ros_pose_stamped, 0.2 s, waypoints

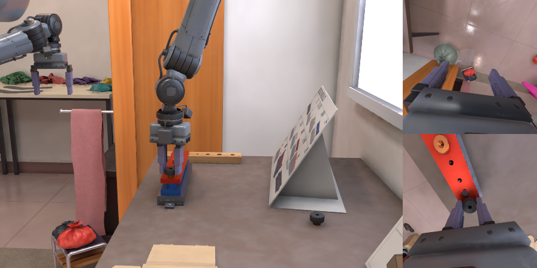R 103 -459 96, 1 0 -100, -33 -94 0, 32. L 457 -75 249, 0 0 -100, 0 100 0, 94. Base. Camera -973 -479 466, 97 -5 -25, -5 -100 0
right_pose: {position: {x: 0.1030, y: -0.4590, z: 0.0960}, orientation: {x: -0.986, y: 0.167, z: -0.003, w: 0.002}}
right_gripper: {position: 0.0316}
left_pose: {position: {x: 0.4571, y: -0.0755, z: 0.2488}, orientation: {x: 0.000, y: 1.000, z: 0.000, w: 0.000}}
left_gripper: {position: 0.0940}
base: {forward: 0.0000, left: 0.0000, turn_left: 0.000}

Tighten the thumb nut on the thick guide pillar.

right_pose: {position: {x: 0.1030, y: -0.4591, z: 0.0960}, orientation: {x: -0.925, y: 0.380, z: 0.000, w: 0.004}}
right_gripper: {position: 0.0006}
left_pose: {position: {x: 0.4568, y: -0.0756, z: 0.2490}, orientation: {x: 0.000, y: 1.000, z: 0.000, w: 0.000}}
base: {forward: -0.0001, left: 0.0000, turn_left: 0.000}
